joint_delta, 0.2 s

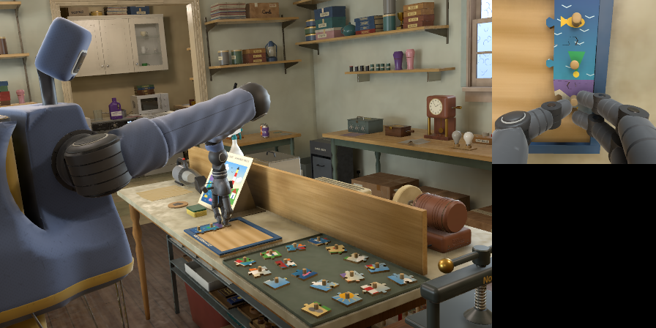R joints 101 -5 -113 81 -68 13 99, 753 242 40, 2 1 -100, 22 98 2, 2, tips 0 -14 175, 15 13 178, -15 8 176. Torso joints 641. Base. Camera -372 -1386 656, 60 78 -20, 78 -62 -8

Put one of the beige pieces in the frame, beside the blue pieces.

R501501501503500499501510t500494500i500505500m500505500 B500500500
